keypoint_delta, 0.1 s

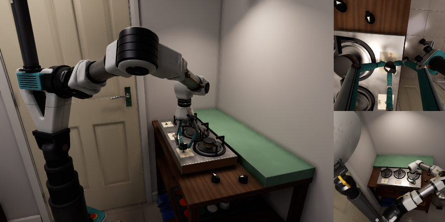R 68 442 783, -1 100 1, -98 -1 22, 29, tips 0 -20 199, 19 10 199, -19 11 199. Base. Camera 1335, -1 32 95, 100 3 0

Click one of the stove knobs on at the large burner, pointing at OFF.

R498505499486500503516501497t500511497i485492495m515491495 B500500500
